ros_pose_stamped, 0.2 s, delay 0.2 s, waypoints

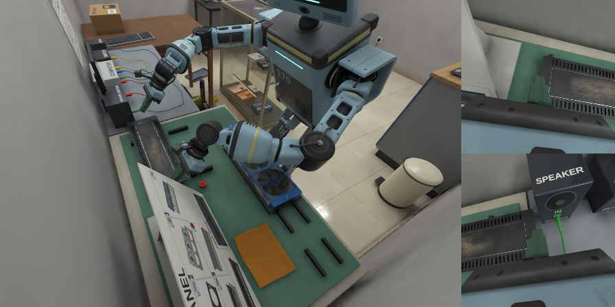R 730 -240 925, 65 1 -76, 1 -100 0, 0. L 731 184 924, 66 0 -75, -1 -100 -1, 0. Base. Camera 788 614 1515, -36 -56 -75, -87 48 5
right_pose: {position: {x: 0.7295, y: -0.2402, z: 0.9253}, orientation: {x: -0.938, y: -0.004, z: -0.347, w: 0.002}}
right_gripper: {position: 0.0000}
left_pose: {position: {x: 0.7309, y: 0.1838, z: 0.9237}, orientation: {x: -0.936, y: 0.007, z: -0.351, w: 0.005}}
left_gripper: {position: 0.0000}
base: {forward: 0.0000, left: 0.0000, turn_left: 0.000}

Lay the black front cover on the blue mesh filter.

right_pose: {position: {x: 0.7296, y: -0.2460, z: 0.9255}, orientation: {x: -0.938, y: -0.001, z: -0.347, w: 0.000}}
right_gripper: {position: 0.0005}
left_pose: {position: {x: 0.7310, y: 0.1891, z: 0.9237}, orientation: {x: -0.937, y: 0.005, z: -0.350, w: 0.007}}
left_gripper: {position: 0.0001}
base: {forward: -0.0001, left: 0.0003, turn_left: 0.000}
